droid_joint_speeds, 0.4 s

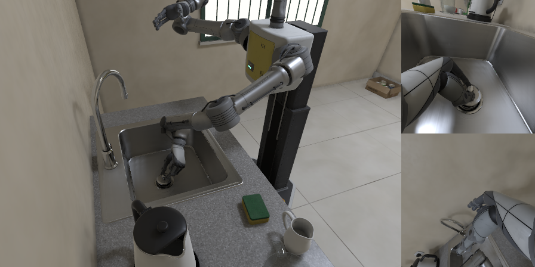R joints 62 64 -7 132 -114 85 -47, 521 -130 1351, 44 85 -28, 85 -50 -17, 104, tips 9 -10 133, 25 112 135, 7 113 135, -11 113 131. L joints 70 29 -96 77 -142 96 11, 669 211 781, 66 13 -74, 20 -98 0, 7, tips 16 -33 134, 17 -65 135, 7 -48 68, -11 -47 61. Torso joints 742. Camera 806 1040 1641, -28 -75 -60, -94 35 1

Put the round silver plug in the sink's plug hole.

[0.00, 0.00, 0.00, 0.00, 0.00, 0.00, 0.00, 0.00, 0.000, 0.000, 0.000, 0.000, 0.000, 0.000, 0.000, 0.000, 0.000, 0.000, 0.000, 0.000, -0.05, -0.05, -0.02, -0.10, -0.04, -0.05, 0.00, 1.00, 0.000, 0.000, 0.000, 0.000, 0.000, 0.000, 0.000, 0.000, 0.000, 0.000, 0.000, 0.000, 0.000]
